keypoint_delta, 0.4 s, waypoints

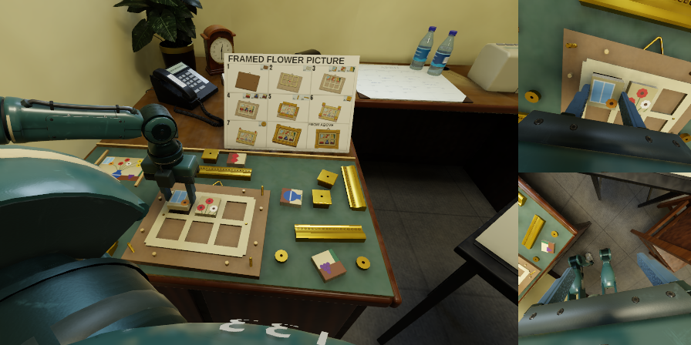R 355 226 79, 0 100 0, 80 0 -61, 110. L -195 464 409, 0 100 0, 99 0 -12, 51. Base. Head 37 43. Camera 1273, 0 68 73, 100 0 0

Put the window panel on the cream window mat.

R500500500 L499507498491500502511500501 B500500500 E499500
